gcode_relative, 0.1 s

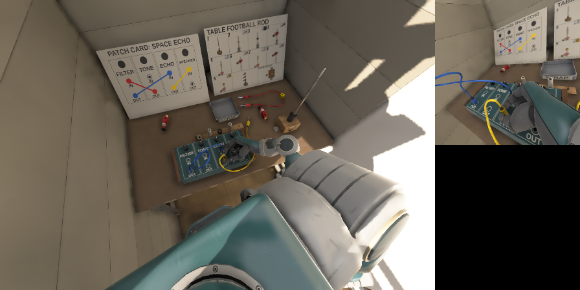R 294 -185 825, -1 83 -56, 100 0 -1, 4, tips 18 34 124, 17 60 125, 7 45 63, -10 43 56, -22 42 51. Head -30 63. Camera 105 -36 1398, 39 -22 -89, -50 -87 0

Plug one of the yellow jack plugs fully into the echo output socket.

G91 G1 X-0.4 Y2.4 Z4.8 A-1.1 B0.0 C0.0 S6.5
M100 (thumb) -0.4 -1.3 -0.9
M100 (index) -1.1 0.4 -1.1
